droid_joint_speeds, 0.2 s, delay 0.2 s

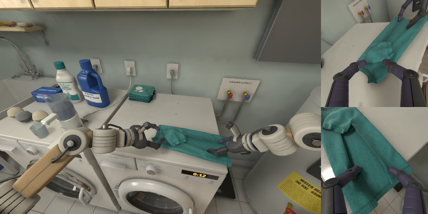R joints 106 60 -127 118 -27 -16 -167, 462 -270 17, 52 35 -78, 56 -83 0, 64, tips 0 -40 146, 0 40 147. L joints 45 18 -43 101 -49 -34 128, 493 -20 74, 50 -72 -48, -86 -38 -34, 34, tips 0 25 146, 0 -25 147. Torso joints 456. Base. Head -3 36. Camera 113 -6 491, 81 -4 -58, -5 -100 0

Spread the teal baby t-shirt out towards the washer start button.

[0.03, 0.01, 0.01, 0.01, -0.03, 0.01, 0.02, 0.49, 0.000, 0.000, 0.000, 0.000, 0.000, 0.000, 0.00, 0.00, 0.00, 0.00, 0.00, 0.00, 0.00, 0.73, 0.000, 0.000, 0.000, 0.000, 0.000, 0.000, 0.000, 0.000, 0.000, 0.00, 0.00, 0.00]
